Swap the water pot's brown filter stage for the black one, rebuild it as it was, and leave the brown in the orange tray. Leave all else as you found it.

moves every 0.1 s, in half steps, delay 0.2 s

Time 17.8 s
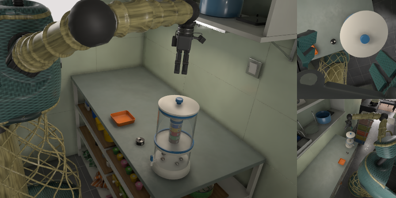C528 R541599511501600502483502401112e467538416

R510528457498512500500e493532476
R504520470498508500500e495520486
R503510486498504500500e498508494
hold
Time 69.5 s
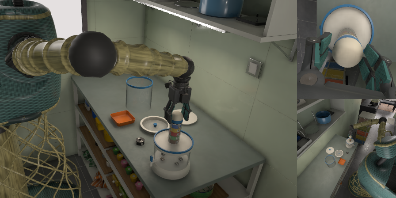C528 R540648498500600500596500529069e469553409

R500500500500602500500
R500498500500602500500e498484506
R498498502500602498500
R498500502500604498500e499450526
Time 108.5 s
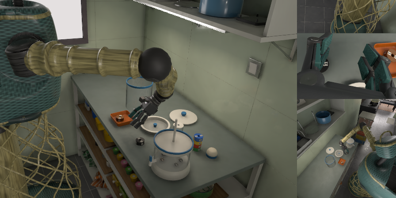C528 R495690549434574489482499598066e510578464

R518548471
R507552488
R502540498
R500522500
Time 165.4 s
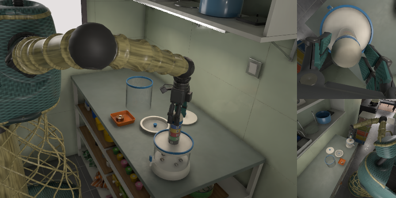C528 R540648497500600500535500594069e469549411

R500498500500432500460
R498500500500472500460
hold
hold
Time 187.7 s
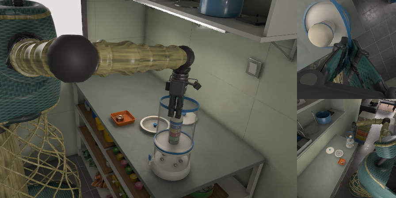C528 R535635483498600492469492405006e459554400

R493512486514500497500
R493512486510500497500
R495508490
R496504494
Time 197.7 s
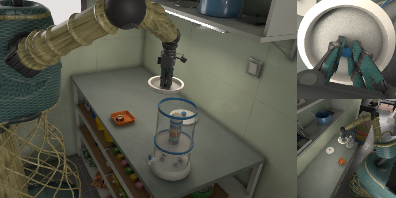C528 R530629547500600501469501405018e486531446

R520468395500500506500e457530416
R522484391500500506500e460538420
R522490391500500506500e460542424
R520490393500500506500e460542430
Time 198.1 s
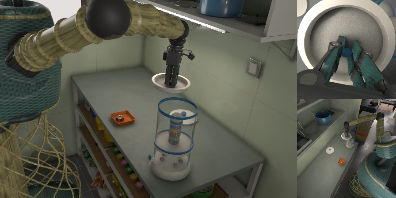C528 R534619526497600502469501405018e476534428

R519494397500500506500e463540440
R516506415500500506500e471536453
R511518437e482532469
R508528466e493522484
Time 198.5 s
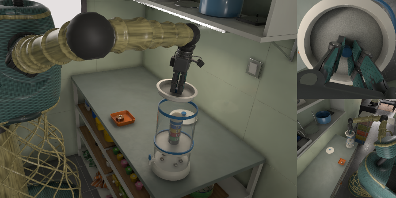C528 R538618504492600504469501405018e467543412

R503530488e500512494
R498520498e504506500
hold
hold
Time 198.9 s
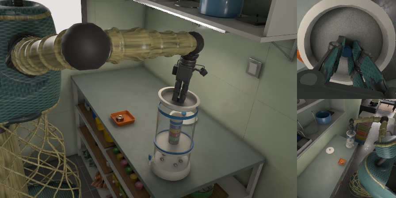C528 R540624497491600503469500405018e465548408

hold
R500500502
hold
hold
R498498504
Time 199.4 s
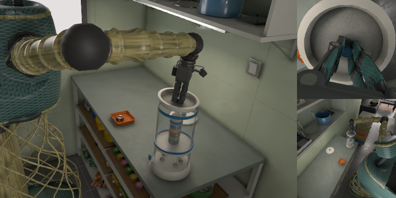C528 R539624497491600503469500405018e465549407

hold
hold
hold
R500510500
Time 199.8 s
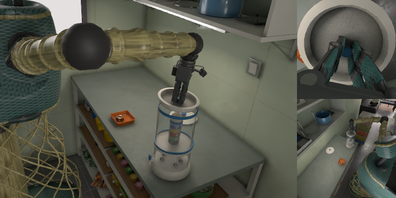C528 R539624497491600503469500405018e465548408

R500518500
R502518500
R504512500
R508506500
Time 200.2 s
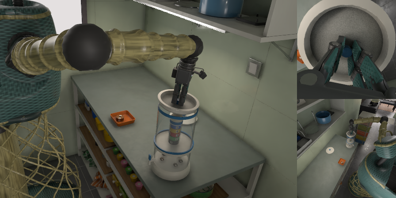C528 R540627497491600503469500405018e466549408

R510502497500500498500
R506504500498500494500
R498508502497500490500
R494512504497500490500
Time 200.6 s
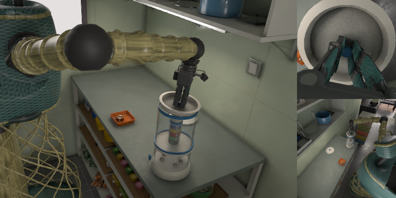C528 R542628497492600503469500405018e467549408

R492514502498500492500
R492514502498500494500
R494514502498500496500e500510496
R496512502
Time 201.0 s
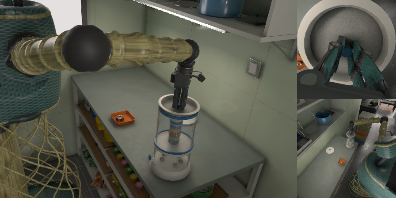C528 R541631497498600501469500405018e466549407

R498508502
R500502502
hold
hold
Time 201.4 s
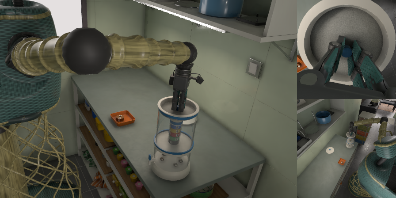C528 R540634497500600500469500405018e466551407

hold
hold
R498500500
hold
hold
hold
R498500500500500500520
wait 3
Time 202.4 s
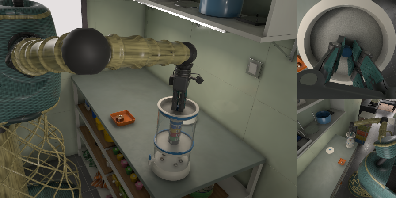C528 R540634497500600500469500405018e465551407

hold
hold
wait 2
R500476504
R499454510500500500513
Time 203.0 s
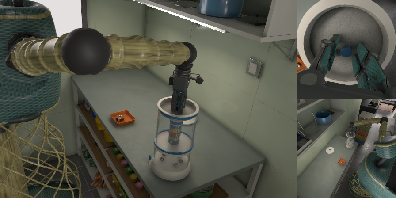C528 R540634497500600500469500405038e465551407

R493446526
R488456547
R486472575e526462545
R483490597e539460560
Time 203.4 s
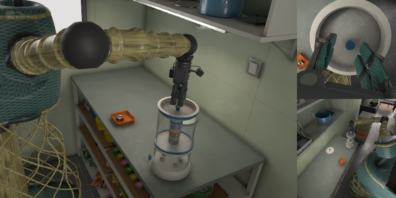C528 R539625500500600501469501405051e465548408

R482500607e546458572
R482506611e548458580
R484518609e551468583
R488530607e551476587
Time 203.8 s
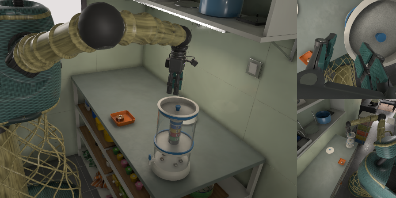C528 R536623521500600500469500405051e473538420

R497546600e553488589
R503558594e555500589
R509570588e555510587
R513574585e555518587
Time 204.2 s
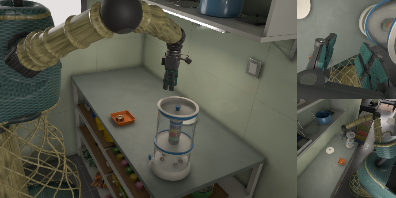C528 R534631543500600499469499405051e484532440

R518576581e553526587
R522576579e549532588
R528576579e547538588
R532576578e543542588
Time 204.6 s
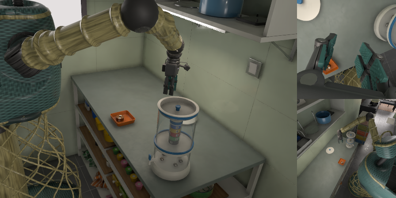C528 R537646561499600499469499405051e496536460

R536576576e541548588
R538576574e537552584
R542574572e533556584
R546574572e528560583
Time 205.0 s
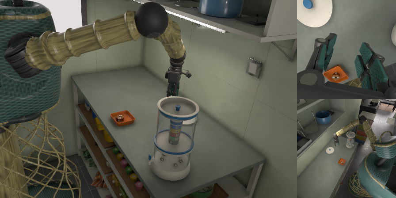C528 R544663578499600500469499405051e505545479

R550574569e526568581
R554574567e522572579
R558574565e516572579
R559570563e512574579
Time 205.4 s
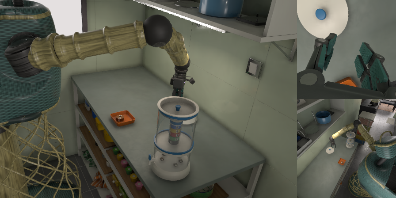C528 R554678593499600500469499405051e512558498

R555564559e508574574
R549558553e504572566
R536546536e501554550
R523534519e499536528
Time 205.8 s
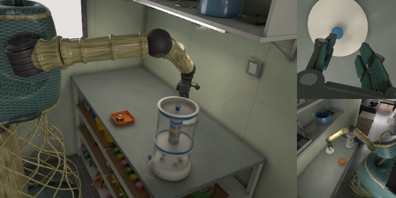C528 R566693606498600500469499405051e514574515

R512516507e498516508
hold
R500500498500500498500
R500500498
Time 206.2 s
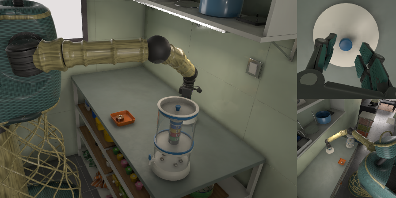C528 R570699611499600500469500405051e514583523

R500502500
R500512502
R498526502
R498536502
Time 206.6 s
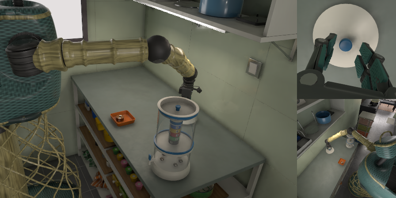C528 R570699610500600500469500405051e514583522

R500540502
R498534500
R498524500e500520500
R500510500
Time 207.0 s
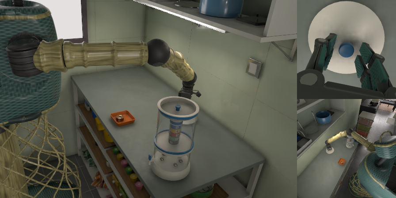C528 R570707611499600500469500405051e514587525

hold
hold
R500498500500500500460
R500498500500500500460
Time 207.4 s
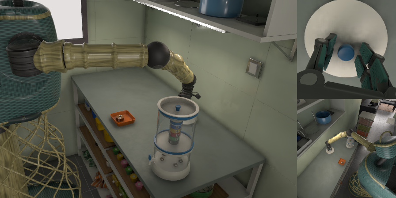C528 R570709611500600500469500405051e514590525

R500500500500500500460
R498500500500500500465
hold
hold
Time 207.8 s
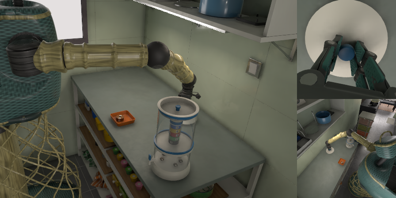C528 R570709611500600500469500405028e514590525

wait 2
R500478500
R498454498
R487426491e500442470
R471412480e500426456
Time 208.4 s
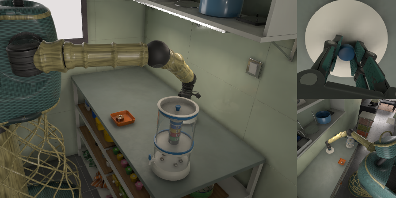C528 R570706611500600500469500405028e514589524

R456410464e497414440
R441420453e494418430
R435426447e490420426
R433426447e484420431
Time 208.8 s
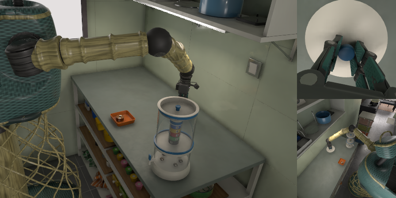C528 R563689605501600500469500405028e514573516

R433426447e482428431
R435426447e478432429
R441424443e474434427
R445424439e472438425
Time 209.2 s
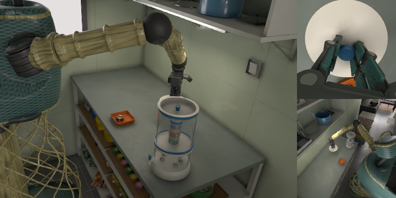C528 R548673594501600500469501405028e511556500

R451422437e468442422
R455420436e466448420
R459420436e462452418
R462418434e459458416
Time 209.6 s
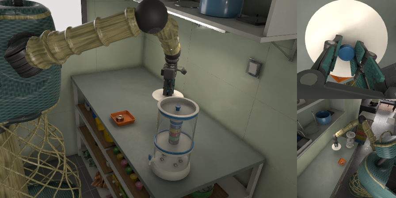C528 R537657581501600500469501405028e505542484

R464418432
R466418430
R472418429e449470413
R478418427e449480413
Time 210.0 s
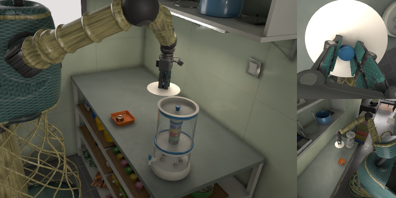C528 R529640566500600501469501405028e496532466

R486420425e449486415
R494426422e449492417
R501444414e451506416
R507462405e453520414
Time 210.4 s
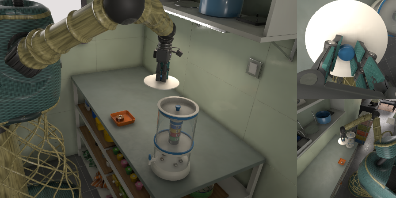C528 R525623550500600501469501405028e485527447

R517478397e455532414
R526488392500502504500e460542418
R534492394500502506500e464544428
R541492398500500508500e469544438
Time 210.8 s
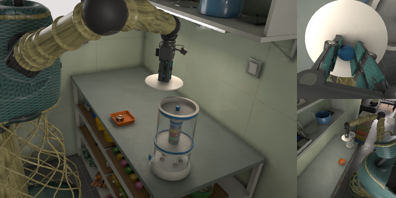C528 R527616530500600501469501405028e474531428

R543490402500500508500e473542447
R541492406500500508500e476538455
R532506422500500506500e482532467
R523520445500500506500e491528478
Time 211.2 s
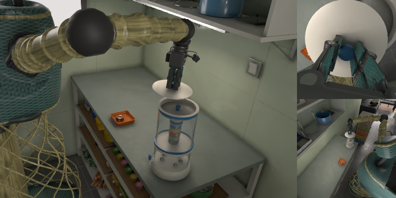C528 R535614508494600503469501405028e467541413

R514528469
R505530488
R502518498
hold
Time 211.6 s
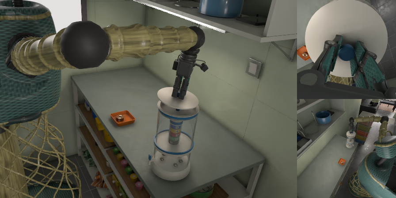C528 R540619497490599504469500405028e465547408

hold
hold
hold
R498508502
R496518500
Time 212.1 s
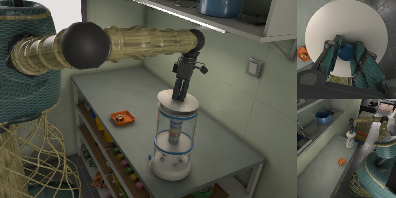C528 R540621497490599503469500405028e465548408

R498518500
R502512500
R508506500500500498500
R510502497498500496500
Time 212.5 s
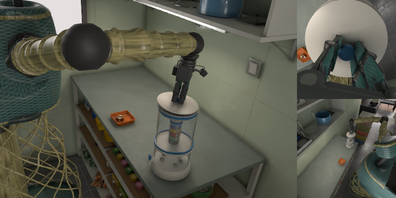C528 R540624497490599503469500405028e465549408

R506502500498500494500
R498504502498500492500
R492506502497500490500
R490506503497500490500
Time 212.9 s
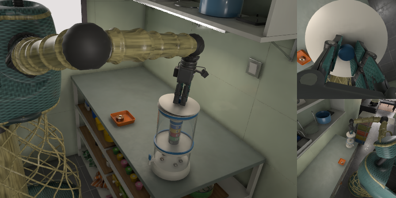C528 R542625497493600502469500405028e466548408

R492504504498500492500
R496504504
hold
R498500502
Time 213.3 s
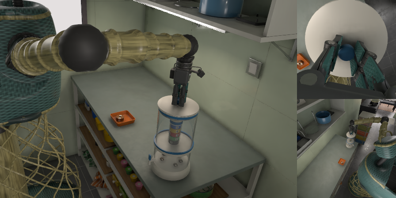C528 R540627497500600500469500405028e464549407

Re502506498
hold
hold
R498498500500500500522
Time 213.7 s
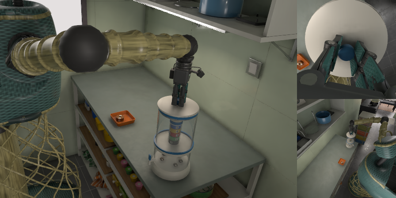C528 R540627497500600500469500405028e464549406

hold
hold
R500500502
hold
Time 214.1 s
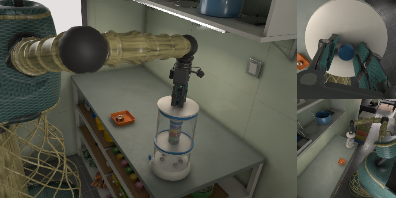C528 R540627497500600500469500405051e464550406

hold
hold
R498478502
R498456502
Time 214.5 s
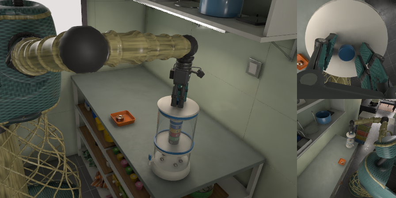C528 R540627497500600500469500405051e464550406

R492436504
R482430507498500500540e486484497
R461438512498500500540
R439452517500500500540
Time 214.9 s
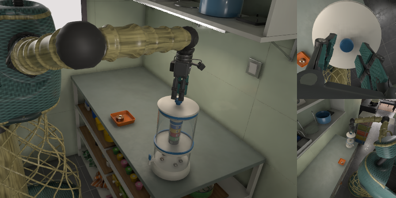C528 R539617497500600500469500405051e463547406

R419462522500500500540
R409468525500500500522e475504479
R409472525e477506481
R421476522e481504485
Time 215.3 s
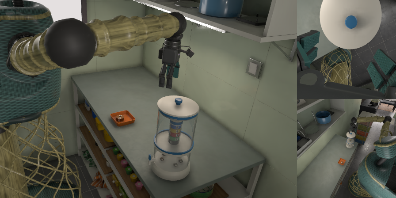C528 R525607501501600500469500405111e457545403

R441482517e493516488
R461488512e504524492
R480496507e504516496
hold
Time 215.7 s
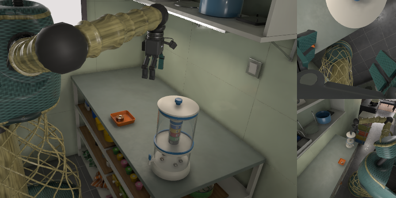C528 R510602505501600500469500405112e454548399

hold
hold
hold
hold
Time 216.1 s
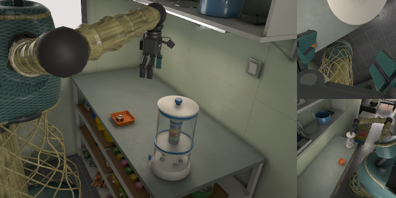C528 R508602505501600500469500405112e454550399

hold
hold
hold
hold
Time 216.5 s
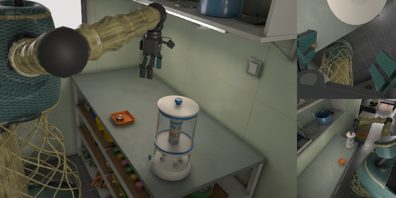C528 R508602505500600500469500405112e454550399

hold
hold
hold
hold
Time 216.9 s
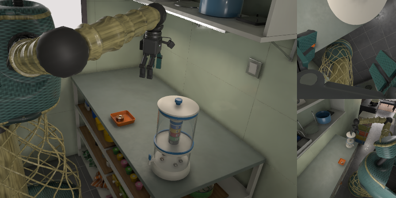C528 R508602505500600500469500405112e454550399

done
